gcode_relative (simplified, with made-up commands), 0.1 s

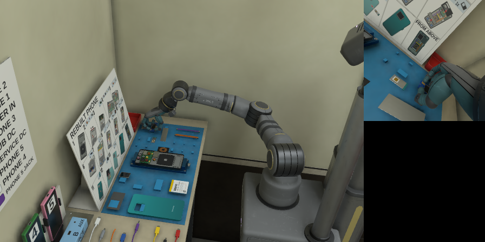R 561 -238 12, 0 12 -99, 100 -6 -1, 8, tips 15 24 90, 15 52 92, 6 37 58. Base. Camera 265 979 928, 12 -81 -57, -99 -16 3

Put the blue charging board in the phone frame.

G91 G1 X-8.0 Y13.2 Z9.1 A0.0 B0.0 C0.0 S0.0
M100 (middle) -0.1 0.1 -1.7
